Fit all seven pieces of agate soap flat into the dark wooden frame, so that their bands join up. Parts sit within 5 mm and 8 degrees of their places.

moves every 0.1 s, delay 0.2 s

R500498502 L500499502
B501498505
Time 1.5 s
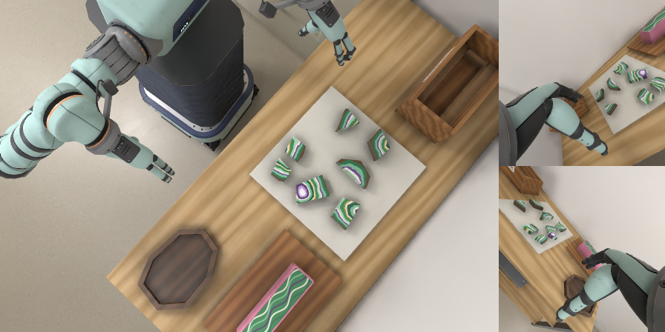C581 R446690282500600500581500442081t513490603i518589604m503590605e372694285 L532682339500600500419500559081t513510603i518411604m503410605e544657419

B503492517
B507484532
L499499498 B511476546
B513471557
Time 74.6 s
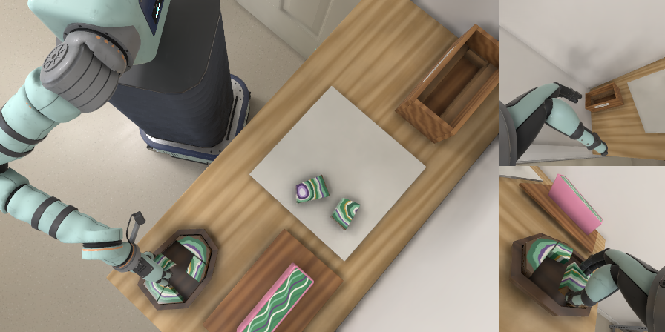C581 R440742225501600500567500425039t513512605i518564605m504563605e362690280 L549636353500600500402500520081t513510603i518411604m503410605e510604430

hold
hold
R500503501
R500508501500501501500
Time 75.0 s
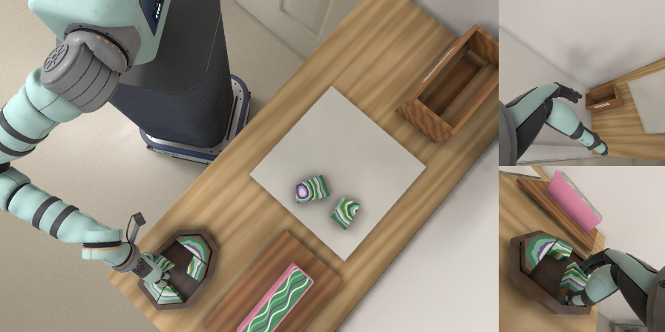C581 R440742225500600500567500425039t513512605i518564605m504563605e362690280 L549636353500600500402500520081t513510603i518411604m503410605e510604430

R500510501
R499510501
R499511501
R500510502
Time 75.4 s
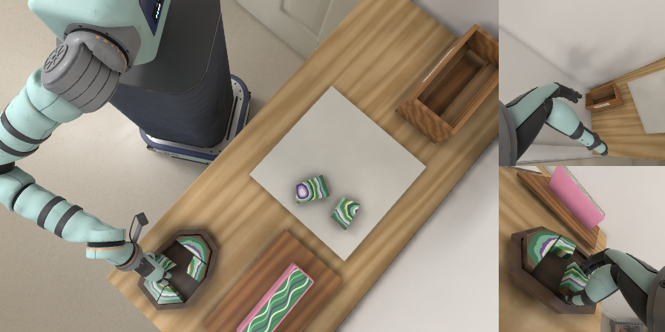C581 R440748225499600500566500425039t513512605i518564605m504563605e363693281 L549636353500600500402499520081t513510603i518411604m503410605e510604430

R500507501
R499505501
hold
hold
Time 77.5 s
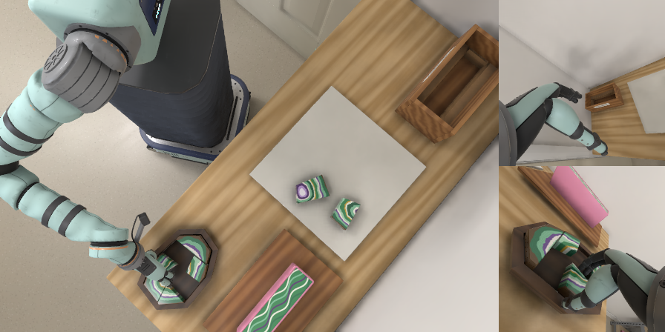C581 R441747225500600500566500425061t513501604i518574605m503574605e363693280 L549636353500600500402500520081t513510603i518411604m503410605e510604430

R549485515500496500500t500502500
R556493516500496500500
R557497516500496500500
R557498517500495500500e545519473
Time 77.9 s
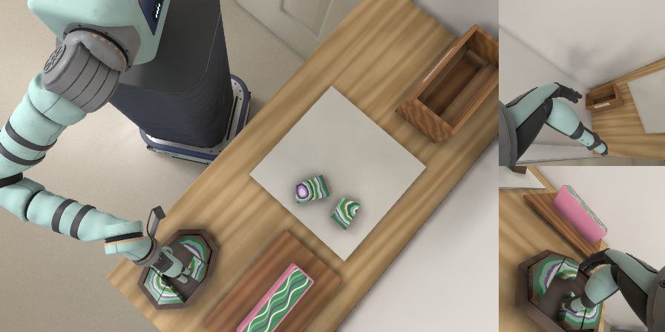C581 R461739231500600500570500428062t513502604i518576605m503577605e374695268 L549636353500600500402500520081t513510603i518411604m503410605e510604430

R556498517500494499500e548517476
R556497518500494499500e550514478
R556497517500494499500e553513482
R556498517500494499500e555513488
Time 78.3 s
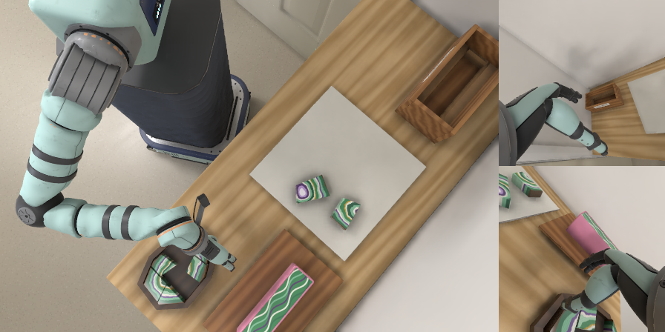C581 R487739238500600500575500434062t513502604i518576605m503577605e395702257 L549636353500600500402500520081t513510603i518411604m503410605e510604430

R556498517500494500500
R556498517501495499500
R556498517501495499500
R556498518500494499500
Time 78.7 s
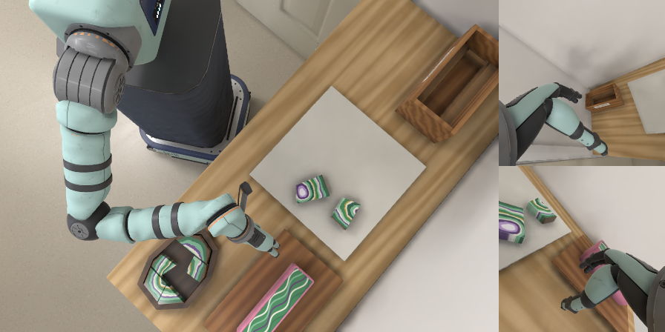C581 R509738244499600499580500440062t513502604i518576605m503577605e420707253 L549636353500600500402500520081t513510603i518411604m503410605e510604430

R557499518500494499500
R556499518500495499500
R555500518500495499500
R550503516500496499500
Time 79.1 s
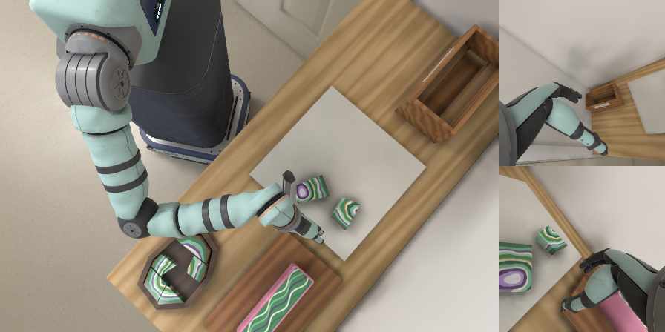C581 R535738252499600500584500446062t513502604i518576605m503577605e445709257 L549636353500600500402500520081t513510603i518411604m503410605e510604430

R543507514500497499500
R528510510
R513511506501499499500
R504508503
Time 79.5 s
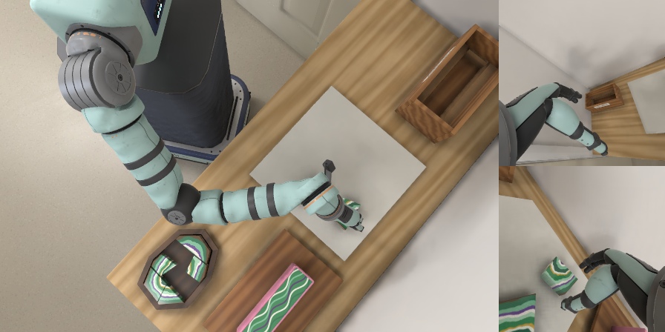C581 R556741258499600499587500451062t513502604i518576605m503577605e462708264 L550636353500600500402499520081t513510603i518411604m503410605e510604430

R500502502500499499500
hold
hold
hold
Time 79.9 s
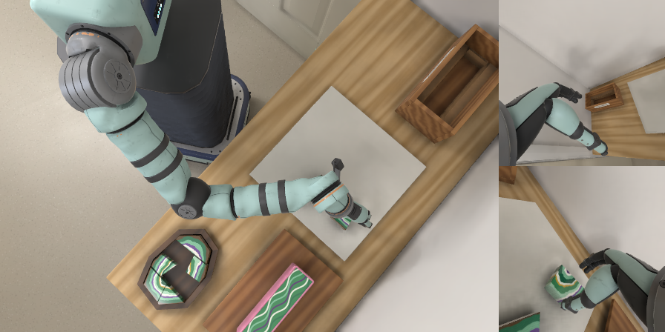C581 R558744259500600500588500452062t513502604i518576605m503577605e463708265 L549636353500600500402500520081t513510603i518411604m503410605e510604430

R499506501
R499514500
R499516501
R499513502
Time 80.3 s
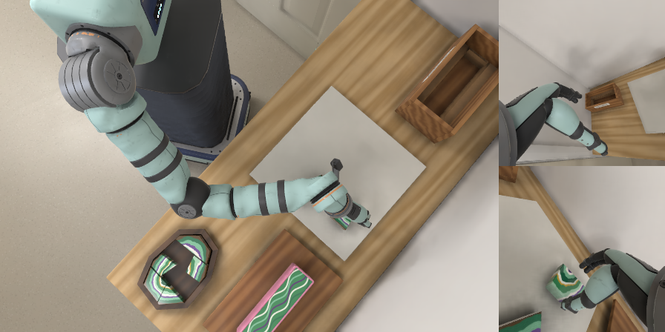C581 R558747258500600500588500452062t513502604i518576605m503577605e463709265 L549636353500600500402499520081t513510603i518411604m503410605e510604430

R499507501
hold
hold
hold
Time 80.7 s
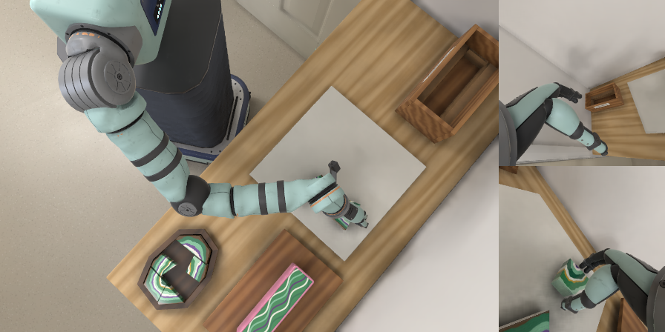C581 R558751259500600500588500452062t513502604i518576605m503577605e463710266 L549636353500600500402499520081t513510603i518411604m503410605e510604430

hold
Rt500503500i500496500m500497500
Rt500509500i500491500m500491500
Rt500502500i500498500m500499500
Rt500507500i500496500m500498500
Rt500503500i500496500m500496500
Rt500504500i500495500m500495500
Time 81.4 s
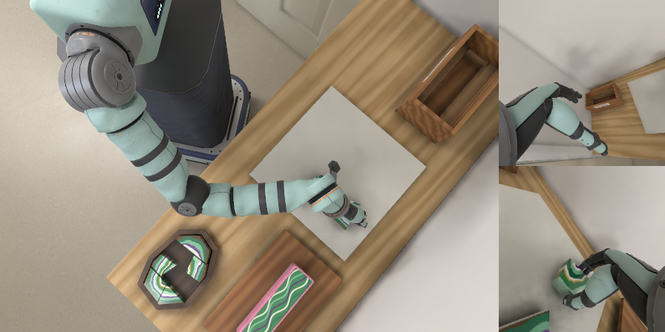C581 R558751259500600500588500452052t513507605i518571605m503573605e463710266 L549636353500600500402499520081t513510603i518411604m503410605e510604430

Rt500504500i500496500m500495500
Rt500503500i500498500m500501500
Rt501508500i500495500m500499500
Rt501513498i499492499m500498499
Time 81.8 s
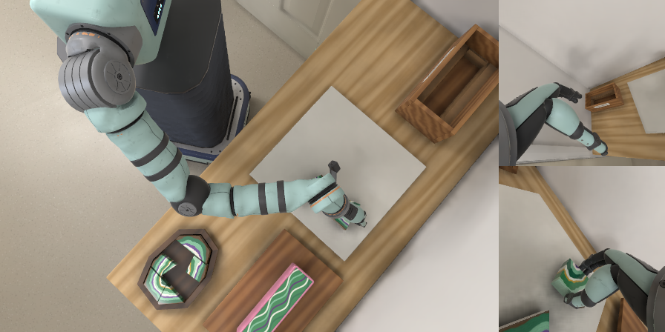C581 R558751259500600500588500452045t513510605i518567605m504568605e463710266 L549636353500600500402499520081t513510603i518411604m503410605e510604430

R499497501t501513498i499491499m500497499
R499493501t501514498i499489499m500495500
R499488501
R499481501m500495499
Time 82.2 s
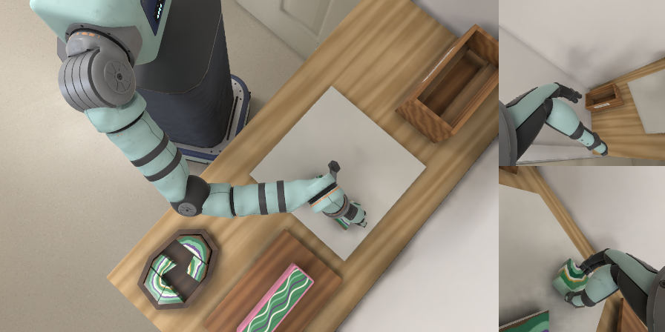C581 R558751258500600500588500452042t513512604i517567605m503568605e463710266 L549636353500600500402499520081t513510603i518411604m503410605e510604430

R499476502
R499478502
R499484501
R499490501
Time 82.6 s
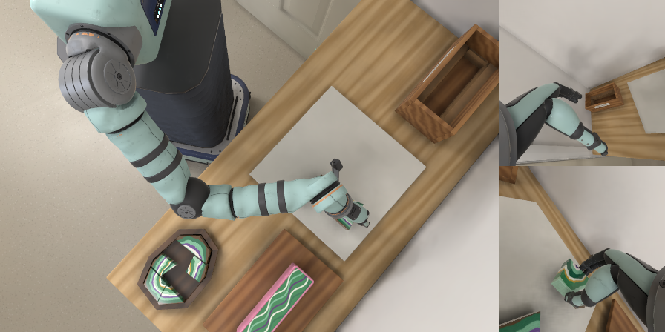C581 R558742259500600500588500452042t513512604i517567606m503567605e463708265 L549636353500600500402499520081t513510603i518411604m503410605e510604430

hold
hold
hold
R495490500500502500500
R489482498500506500500
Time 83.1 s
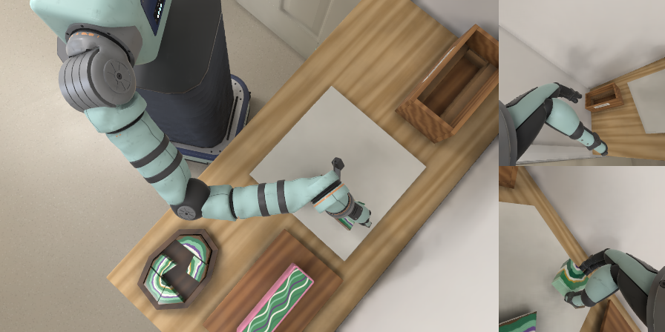C581 R558741259500600500588500452042t513512604i517567606m503567605e463707264 L549636353500600500402499520081t513510603i518411604m503410605e510604430

R473482495500511500500
R456486491500516500500
R445491488500521500500
R440497487500524501500
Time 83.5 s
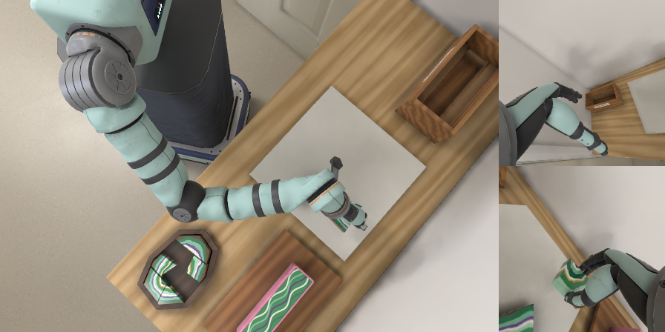C581 R549735256501600500581500441042t513512605i517567606m503567605e456710262 L550636353499600500402499520081t513510603i518411604m503410605e510604430

R439500486500527501500
R439501486500529501500
R439501486499530501500e470520516
R438500487499531501500e474522523
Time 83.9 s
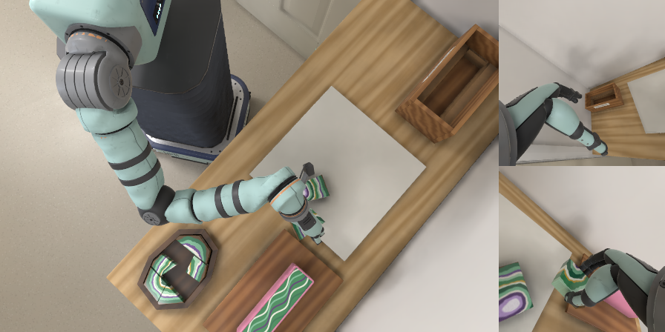C581 R523734250501600501553500415042t513512605i517567606m503567605e439718263 L549636353500600500402499520081t513510603i518411604m503410605e510604430

R438500487500532502500t500514498e479524531
R438501486500532502500e485525538
R439501486500531501500e491524543
R438502486500530501500e499523547
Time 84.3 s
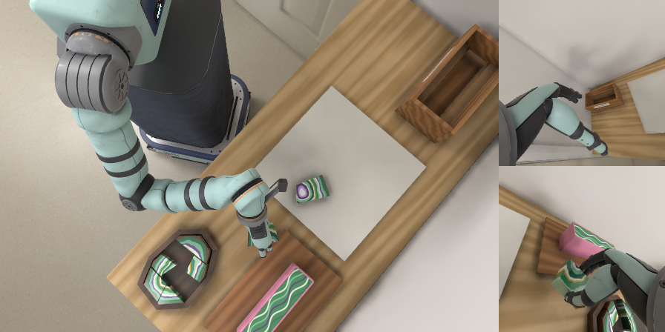C581 R493735242501600500504500400042t512512604i517567606m503567605e428727276 L549636353499600500402499520081t513510603i518411604m503410605e510604430

R438502486499528502500e503518544
R438503487500525502500
R443505489500522502500
R450508490499518502500
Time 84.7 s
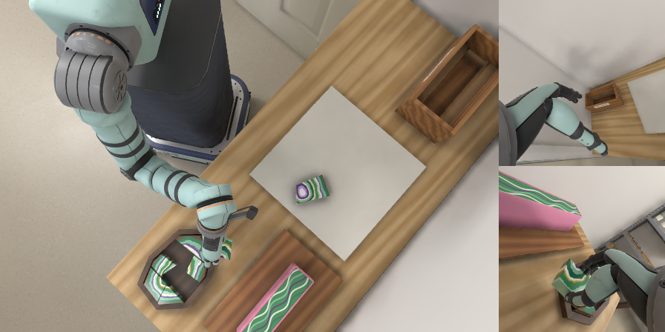C581 R467736235501600500463501407042t512512604i517567606m503567605e426735293 L549636353499600500402499520081t513510603i518411604m503410605e510604430

R465511493500512501500
R481512496500506501500
R493507499
R498501501
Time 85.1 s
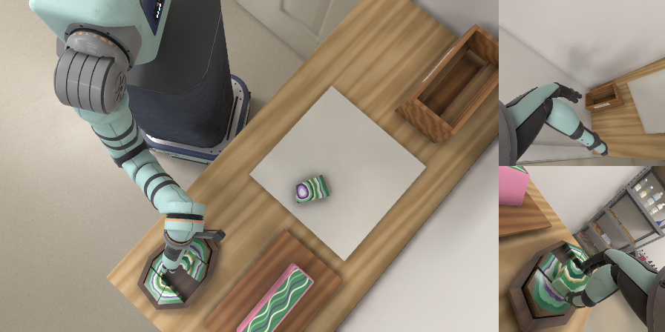C581 R451741231500600500446500416042t512512604i517567606m503567605e418735295 L549636353500600500402500520081t513510603i518411604m503410605e510604430

hold
hold
hold
hold
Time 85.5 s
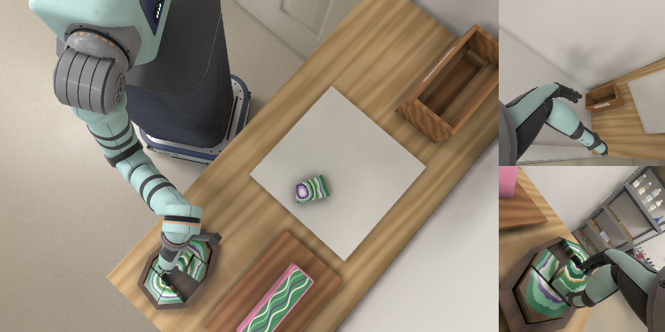C581 R451742231499600500446500416042t512512604i517567606m503567605e417735295 L549636353499600500402499520081t513510603i518411604m503410605e510604430

R499504500500501500500e494498498
R499510500500502500500e490498497
R499511501
R499509501
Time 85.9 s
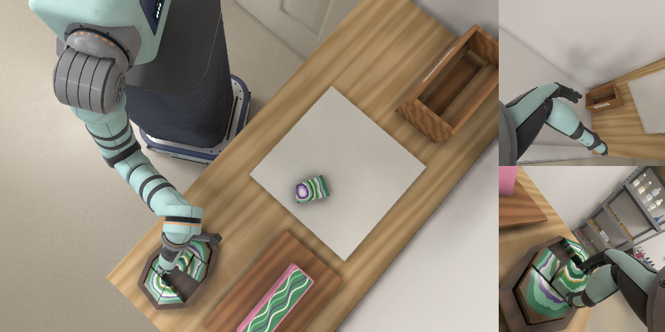C581 R451744231499600500444500417042t512512604i517567606m503567605e414734295 L549636353500600500402499520081t513510603i518411604m503410605e510604430

R500503501
hold
hold
hold
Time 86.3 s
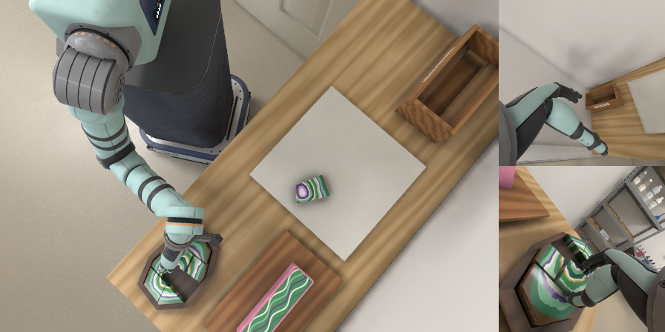C581 R451747231499600500444500417042t512512604i517567606m503567605e412734294 L549636353500600500402499520081t513510603i518411604m503410605e510604430

Rt500507499i500495499m500498500
Rt499500500i500499500m500499500
Rt500499500i500501500m500501500
Rt500499500i500502500m500502500
Rt500499500i500502500m500503500
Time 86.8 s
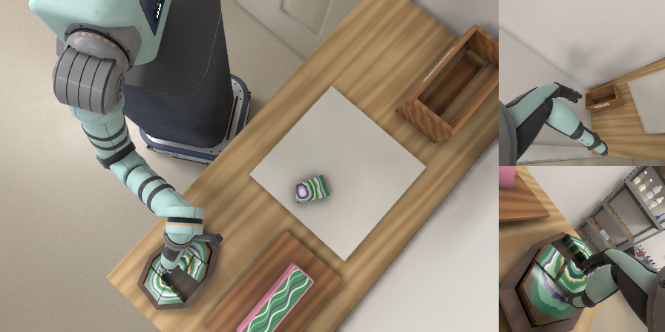C581 R451747231499600500444500417045t512510604i517568606m503568605e412734294 L549636353500600500402499520081t513510603i518411604m503410605e510604430

Rt500497500i500503500m500504500
R499499501t501496500i500504500
Rt501497500i500503500
hold
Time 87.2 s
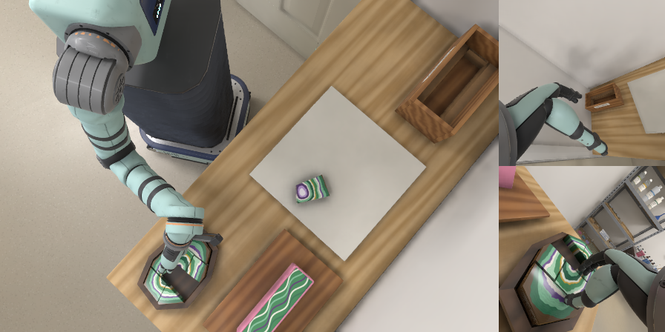C581 R451747231499600500444500417052t512507604i517572606m503572605e412734294 L549636353500600500402499520081t513510603i518411604m503410605e510604430

hold
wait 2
R501491502t500494500i500505500m500506500
R506483504500499499500t500492500i500507500m500508500
R519480511500495499500
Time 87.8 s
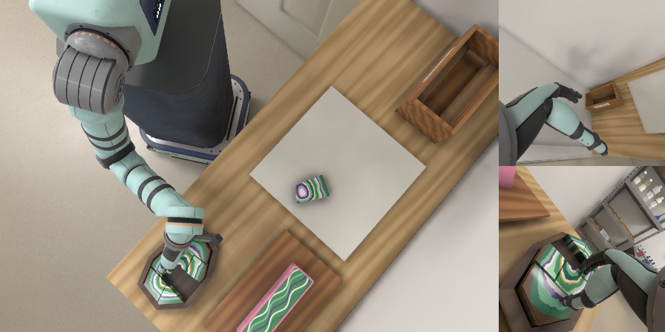C581 R451746231499600500444500417056t513505605i518574606m503573605e413734295 L549636353500600500402499520081t513510603i518411604m503410605e510604430

R533480518500491500500t500497500
R545486523500488501500e531502505
R553493526499485500500e525500502
R556497528500482500500e522499500
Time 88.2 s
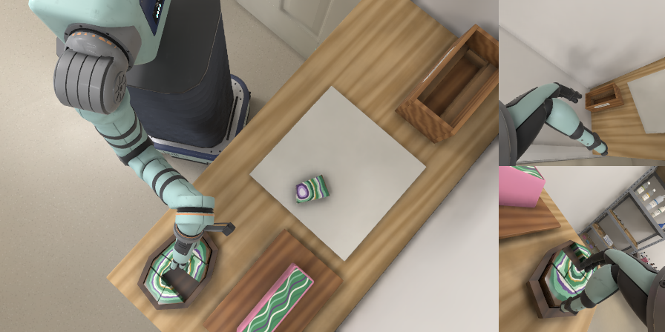C581 R465739238500600500455500411068t512499605i518579606m503580605e426736297 L549636353500600500402499520081t513510603i518411604m503410605e510604430

R556499529501481500500e521498497
R557499529500480499500
R557499529500479499500
R556498528501479499500
